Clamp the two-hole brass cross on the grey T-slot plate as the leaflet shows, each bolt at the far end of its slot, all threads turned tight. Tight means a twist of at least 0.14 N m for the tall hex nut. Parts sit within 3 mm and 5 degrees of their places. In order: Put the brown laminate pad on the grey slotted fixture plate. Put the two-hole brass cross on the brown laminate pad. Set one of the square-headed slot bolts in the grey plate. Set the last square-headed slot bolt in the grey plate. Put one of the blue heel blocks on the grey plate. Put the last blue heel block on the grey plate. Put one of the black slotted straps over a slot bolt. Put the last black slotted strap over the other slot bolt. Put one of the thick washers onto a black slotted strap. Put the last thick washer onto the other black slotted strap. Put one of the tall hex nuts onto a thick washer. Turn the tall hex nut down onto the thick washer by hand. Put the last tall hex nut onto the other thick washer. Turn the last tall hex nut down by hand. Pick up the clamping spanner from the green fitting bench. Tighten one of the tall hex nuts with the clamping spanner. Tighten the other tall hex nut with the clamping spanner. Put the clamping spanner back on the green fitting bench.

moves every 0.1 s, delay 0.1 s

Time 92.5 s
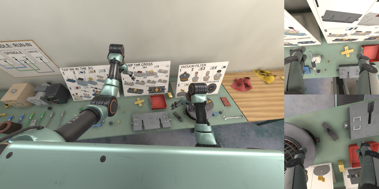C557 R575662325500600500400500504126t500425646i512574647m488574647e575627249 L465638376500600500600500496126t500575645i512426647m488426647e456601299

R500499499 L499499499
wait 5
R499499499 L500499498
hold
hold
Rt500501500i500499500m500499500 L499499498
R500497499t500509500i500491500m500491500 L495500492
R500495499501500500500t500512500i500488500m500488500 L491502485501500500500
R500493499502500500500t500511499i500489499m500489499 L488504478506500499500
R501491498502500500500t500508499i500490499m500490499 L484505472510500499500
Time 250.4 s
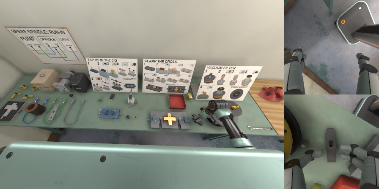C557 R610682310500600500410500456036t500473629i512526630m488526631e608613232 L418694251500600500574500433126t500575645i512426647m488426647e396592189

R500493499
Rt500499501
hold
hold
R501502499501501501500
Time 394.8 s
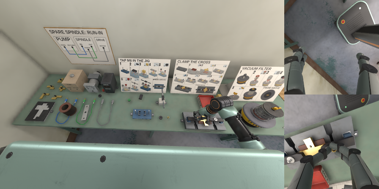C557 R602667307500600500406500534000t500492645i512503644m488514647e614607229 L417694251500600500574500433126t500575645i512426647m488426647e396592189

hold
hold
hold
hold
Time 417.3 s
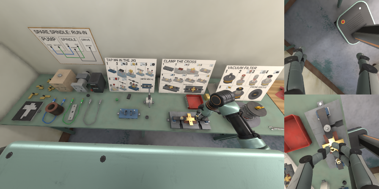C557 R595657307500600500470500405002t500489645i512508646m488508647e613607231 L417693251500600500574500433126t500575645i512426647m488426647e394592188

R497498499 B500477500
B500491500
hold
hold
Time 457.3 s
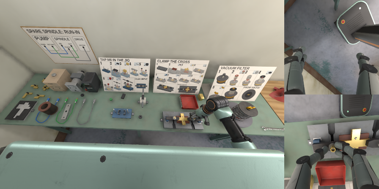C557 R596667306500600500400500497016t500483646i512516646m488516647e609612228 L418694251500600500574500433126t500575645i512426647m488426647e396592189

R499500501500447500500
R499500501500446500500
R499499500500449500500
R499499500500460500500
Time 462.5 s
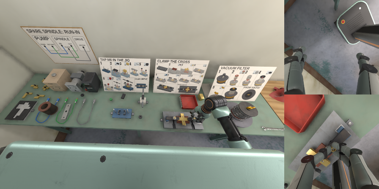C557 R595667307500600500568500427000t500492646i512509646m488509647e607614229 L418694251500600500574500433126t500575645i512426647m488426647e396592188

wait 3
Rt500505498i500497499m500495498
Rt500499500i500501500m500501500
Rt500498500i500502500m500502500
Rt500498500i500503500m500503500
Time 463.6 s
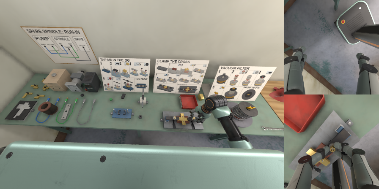C557 R595667307500600500568500427014t500484646i512515646m488516647e607614229 L418694251500600500574500433126t500575645i512426647m488426647e396592189

hold
Rm500499500
R500500499500494500500t500501500
R499500499500484500500
R499499499500470500500
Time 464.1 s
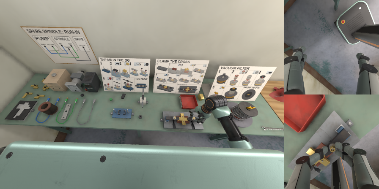C557 R595667307500600500571500430017t500482646i512516646m488516646e607614229 L418694251500600500574500433126t500575645i512426647m488426647e396592189

R499499499500456500500
R500500498500450500500
R500500498500448500500
R500499498500446500500
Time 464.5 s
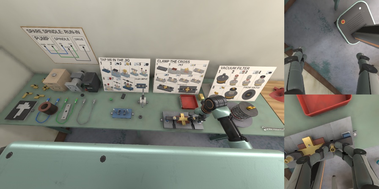C557 R594667307500600500598500481016t500483646i512516646m488516646e607614229 L418694251500600500574500433126t500575645i512426647m488426647e396592189

R500499498500447500500
R500499498500447500500
R501500499500448500500
R501500499500447500500
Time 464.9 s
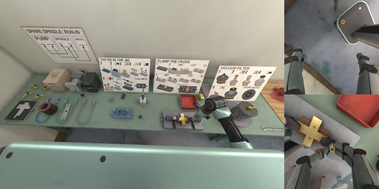C557 R594667306500600500581500559016t500483646i512516646m488516646e607613228 L418694251500600500574500433126t500575645i512426647m488426647e396592189

R501499499500447500500
R501499499500447500500
R501500500500446500500
R501500500500447500500
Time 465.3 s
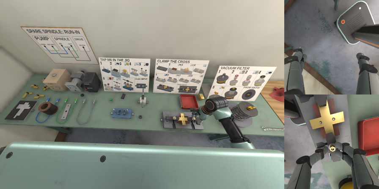C557 R595667306501600500512500599016t500483646i512516646m488516646e608612228 L418694251500600500574500433126t500575645i512426647m488426647e396592189

R501499500500447500500
R501499500500447500500
R501499501500447500500
R501499501500446500500
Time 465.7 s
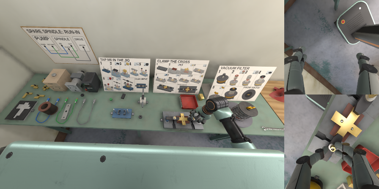C557 R596667306500600501438500578016t500483646i512516646m488516646e609612228 L418694251500600500574500433126t500575645i512426647m488426647e396592189

R501499501500448500500
R500500501500446500500
R500500501500447500500
R500500501500447499500
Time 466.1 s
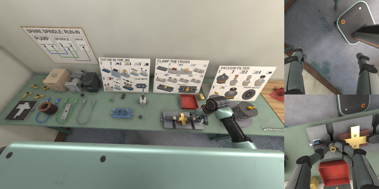C557 R596667307500600500400499507016t500483646i512516646m488516646e609612228 L418694251500600500574500433126t500575645i512426647m488426647e396592189

R499499501500446499500
R499499501500446500500
R499499501500446500500
R499499500500454500500
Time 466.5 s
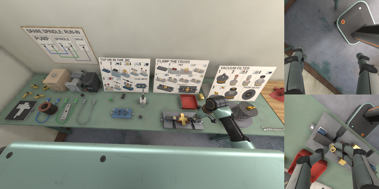C557 R596667307500600500426500433016t500483646i512516646m488516646e608612229 L418694251500600500574500433126t500575645i512426647m488426647e396592189

R499499500500467500500
R499499500500480500500
R499500500500492500500
R500500500500498500500
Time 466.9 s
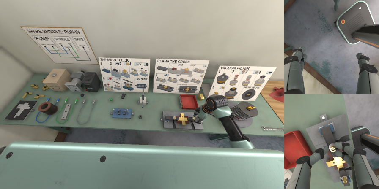C557 R595667307500600500469500405016t500483646i512516646m488516646e608613229 L418694251500600500574500433126t500575645i512426647m488426647e396592189

hold
Rt500501500
Rt500505500i500496500m500496500
Rt500505500
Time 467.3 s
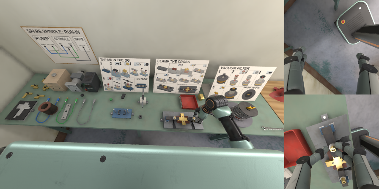C557 R595667307500600500471500404015t500484646i512516646m488516646e608613229 L418694251500600500574500433126t500575645i512426647m488426647e396592189

Rt500505500i500495500m500496500
Rt500505500i500495500m500496500
Rt500505500i500495500m500496500
Rt500500499i500495500m500501500
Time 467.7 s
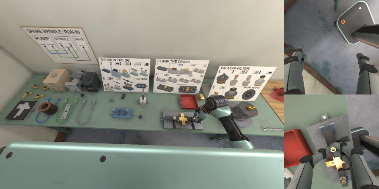C557 R595667307500600500471500404005t500490646i512510647m488512647e608613229 L418694251500600500574500433126t500575645i512426647m488426647e396592189

Ri500495500m500501500
Rt500504498i500498499m500497499
Rt500509497i500498498m500494498
Rt500510497i500497498m500493498
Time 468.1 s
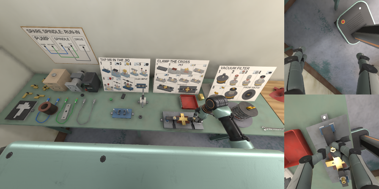C557 R595667307500600500471500404003t500490645i512508647m488512647e608613229 L418694251500600500574500433126t500575645i512426647m488426647e396592189

R500499499500506500500i500496498
R500499499500516500500t500507498i500495498
R500499499500530500500
R500499499500544500500
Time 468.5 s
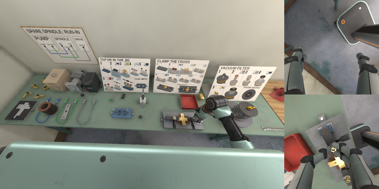C557 R596667307500600500454500411001t500492646i512508647m488511647e608613229 L418694251500600500574500433126t500575645i512426647m488426647e396592188

R500500499500550500500
R500500498500553500500t500508497i500494498m500492497
R500499498500554500500t500509496i500494497
R500499499500553500500i500493497m500491496
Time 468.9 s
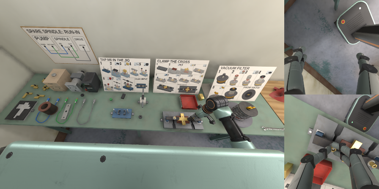C557 R596667307500600500405500468001t500492646i512508647m488511647e608612229 L418694251500600500574500433126t500575645i512426647m488426647e396592189

R500499499500553500500
R500499499500554500500
R499499499500552500500
R499499499500553500500
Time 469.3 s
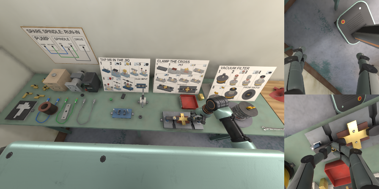C557 R596667306500600500412500547000t500492646i512508646m488511646e609612228 L418694251500600500574500433126t500575645i512426647m488426647e396592189

R499499499500553500500
R498499499500554500500
R498499500500554500500
R499499500500554500500
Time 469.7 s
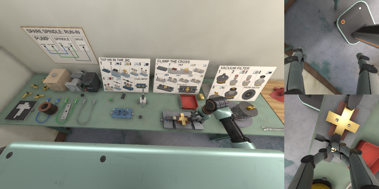C557 R595667306500600500472500596000t500492646i512508646m488511646e609612228 L418694251500600500574500433126t500575645i512426647m488426647e396592189

R499499500500553500500
R499499500500554499500
R499499501500553499500
R500499501500554500500
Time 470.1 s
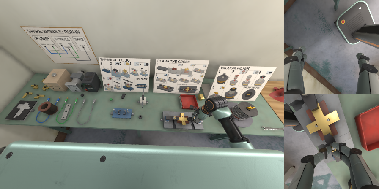C557 R595667306500600500550500586000t500492646i512508646m488511646e608613228 L418694251500600500574500433126t500575645i512426647m488426647e396592189

R500499501500554500500
R500499501500554500500
R500499501500554500500
R501499501500554500500
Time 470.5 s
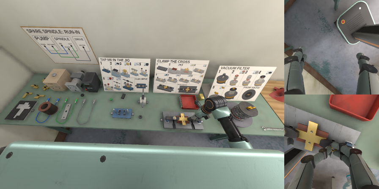C557 R594667306500600499597500523000t500492646i512508646m488511646e607614229 L418694251500600500574500433126t500575645i512426647m488426647e396592189

R501499501500554499500
R501499501500553499500
R501499500500546500500
R501499500500534500500
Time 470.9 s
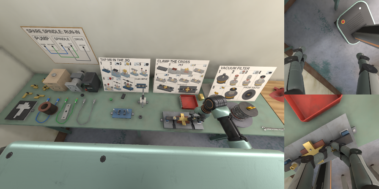C557 R595667307500600499584500446000t500492646i512508646m488510646e607614229 L418694251500600500574500433126t500575645i512426647m488426647e396592188

R500499499500519500500
R500499499500508500500
hold
hold
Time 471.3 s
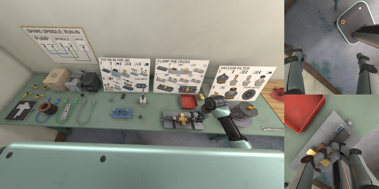C557 R595667307500600499568500427000t500492646i512508646m488510646e607614229 L418694251500600500574500433126t500575645i512426647m488426647e396592188

hold
Rt500505498i500497499m500496499
Rt500501500i500499500m500499500
Rt500499500i500501500m500501500
R500499499t500497500i500503500m500503500
Rt500497499i500504499m500504499
Rt500493500i500507500m500506500
Rt500494500i500506500
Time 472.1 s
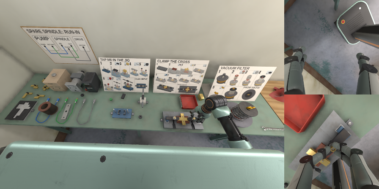C557 R595667307500600499568500427007t500488646i512510646m488513646e607614229 L418694251500600500574500433126t500575645i512426647m488426647e396592189

Rm500501500
Rm500499500
hold
R500499500500495500500
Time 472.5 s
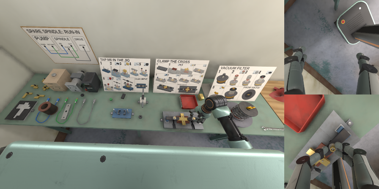C557 R595667307500600499568500427017t500482646i512516646m488516646e607614229 L418694251500600500574500433126t500575645i512426647m488426647e396592189

R500499499500486500500t500501499
R499499499500473500500
R499500499500459500500
R499500499500450500500
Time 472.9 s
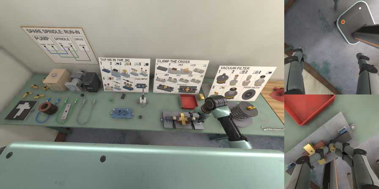C557 R594667307500600499587500451016t500483645i512516646m488516646e607614229 L418694251500600500574500433126t500575645i512426647m488426647e396592189

R500499498500448500500
R500499498500447500500
R500500498500447500500
R500500498500446501500
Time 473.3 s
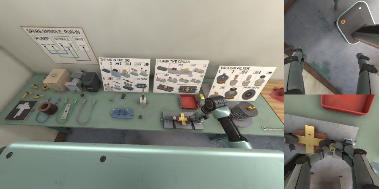C557 R594667306501600499596500527016t500483645i512516646m488516646e607614229 L418694251500600500574500433126t500575645i512426647m488426647e396592189

R501499498500446501500
R501499499500447500500
R501499499500446500500
R501499499500447500500
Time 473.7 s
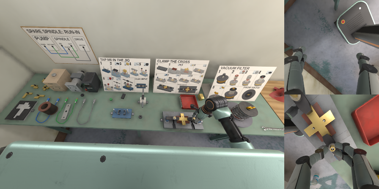C557 R595667306500600500546500589016t500483645i512516646m488516646e608613228 L418694251500600500574500433126t500575645i512426647m488426647e396592189

R501500499500447500500
R501500500500447500500
R502499500500446500500
R501499501500447500500
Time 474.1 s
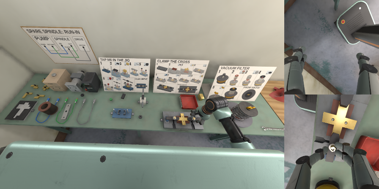C557 R595667306500600500467500594016t500483645i512516646m488516646e608612228 L418694251500600500574500433126t500575645i512426647m488426647e396592189

R501500501500447500500
R501500501500446500500
R501499500500448500500
R500499501500447500500
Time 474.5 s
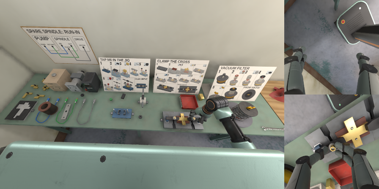C557 R596667306500600500409500541016t500483645i512516646m488516646e609612228 L418694251500600500574500433126t500575645i512426647m488426647e396592189

R500499501500446500500
R499500501500446500500
R499500501500447500500
R499499501500446500500
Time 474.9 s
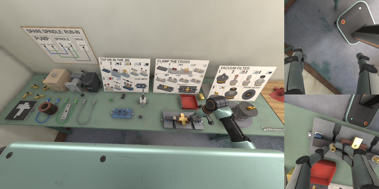C557 R596667307500600500408500462016t500483645i512516646m488516646e609612228 L418694251500600500574500433126t500575645i512426647m488426647e396592189

R499499501500447500500
R499499500500452500500
R499499500500463500500
R499499500500478500500
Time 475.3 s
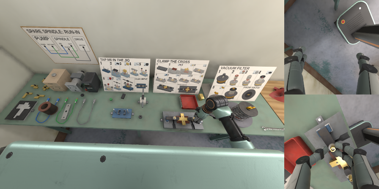C557 R596667307500600500458500409016t500483645i512516646m488516646e608613229 L418694251500600500574500433126t500575645i512426647m488426647e396592189

R500500500500491500500
R500500500
hold
hold
Rt500504500i500495500m500495500
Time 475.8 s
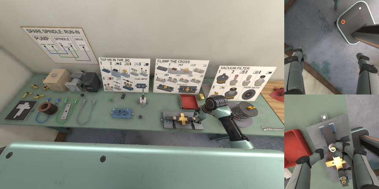C557 R595667307500600500471500404016t500483645i512516646m488516646e608613229 L418694251500600500574500433126t500575645i512426647m488426647e396592189

hold
Rt500504500i500495500m500495500
Rt500504500i500495500m500495500
Rt500504500i500495500m500495500
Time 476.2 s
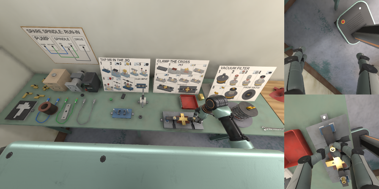C557 R595667307500600500470500404007t500487645i512511647m488511647e608613229 L418694251500600500574500433126t500575645i512426647m488426647e396592189

Rt500499500i500495500m500499500
Ri500494500
Rt500504499i500498499m500496499
Rt500509497i500497498m500494498
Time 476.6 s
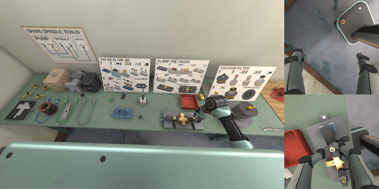C557 R595667307500600500470500404005t500487645i512507647m488510647e608613229 L418694251500600500574500433126t500575645i512426647m488426647e396592189

hold
R500499500500504500500i500496498m500494497
R500499499500514500500m500493497
R500499499501527500500i500495498
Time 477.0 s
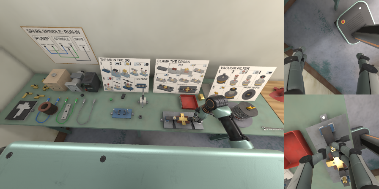C557 R595667307500600500466499406002t500490645i512508647m488509647e608613229 L418694251500600500574500433126t500575645i512426647m488426647e396592189

R501499499501541500500t500507497
R501499500500550500500
R501499499499553500500t500508497m500493497
R500499499500553500500t500509496i500494497m500492497
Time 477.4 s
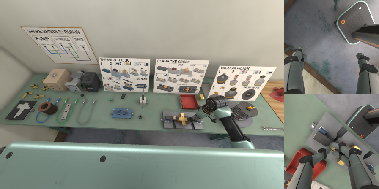C557 R596667307500600500416500446002t500490645i512508647m488509647e608612229 L418694251500600500574500433126t500575645i512426647m488426647e396592189

R500499499500552500500
R500499499500552500500m500491497
R500499498500553500500
R500499498500554500500t500507497i500495498m500492497
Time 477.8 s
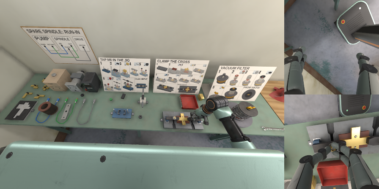C557 R596667307500600500403500522001t500490645i512507646m488509647e609612228 L418694251500600500574500433126t500575645i512426647m488426647e396592189

R499499499500555500500i500496498m500494497
R499499499500554500500i500495498m500493497
R499499499500553500500i500496498
R499499500500554500500t500506498m500494498
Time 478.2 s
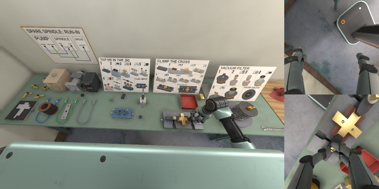C557 R595667306500600500450500587001t500490645i512507646m488509647e609612228 L418694251500600500574500433126t500575645i512426647m488426647e396592189

R499499500500553500500
R499499500500554500500t500507497
R499499500500554500500t500508496i500495498m500493497
R499499501500552500500t500507497i500496499
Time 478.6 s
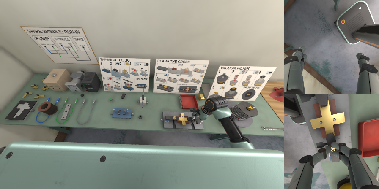C557 R595667306500600500529500596001t500490645i512507646m488509647e608613228 L418694251500600500574500433126t500575645i512426647m488426647e396592189

R499499501500553500500i500497499m500494497
R500499501500553500500
R500499501500553500500
R500499501500553500500
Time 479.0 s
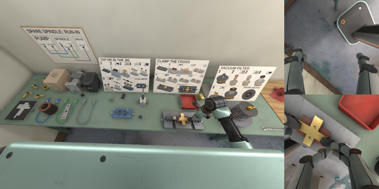C557 R594667306500600500589500545002t500489645i512507646m488509647e607613229 L418694251500600500574500433126t500575645i512426647m488426647e396592189

R500499501500554500500t500509496i500496498m500492497
R501499501500547500500t500508497i500497499m500492497
R501499501500533499500t500507497i500499499m500492497
R501499500500522499500t500508497m500490496
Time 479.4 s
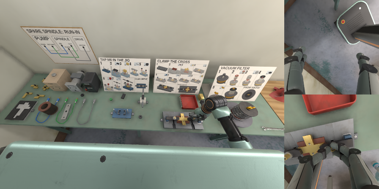C557 R594667307500600500597500475002t500489645i512505645m488511647e607614229 L418694251500600500574500433126t500575645i512426647m488426647e396592188

R500499500500518500500i500502501m500490496
R500500500500517500500
R500500500500518500500t500507497i500499500m500492497
R501499499500519500500
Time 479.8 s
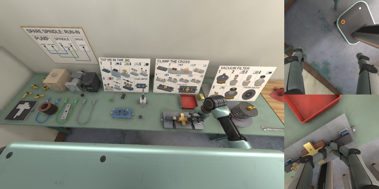C557 R594667307500600500586500449000t500490645i512504645m488511647e606614229 L418694251500600500574500433126t500575645i512426647m488426647e396592189

R501499499500521500500
R500500499500518500500
R500500499500509500500t500507497m500491497
Rt500508496i500500499m500490496
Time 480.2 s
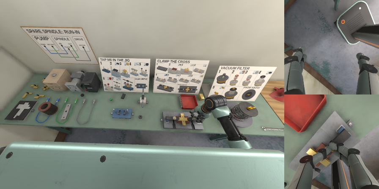C557 R595667307500600500569500427000t500490645i512502644m488511647e606614229 L418694251500600500574500433126t500575645i512426647m488426647e396592188

Rt500509496m500489496
hold
Rt500505498i500500501m500494498
Rt500501500m500499500
Rt500498500i500502501m500502500
Rt500497500i500504501m500503500
Rt500497500i500506501m500504500
Rt500493500i500513502m500507500
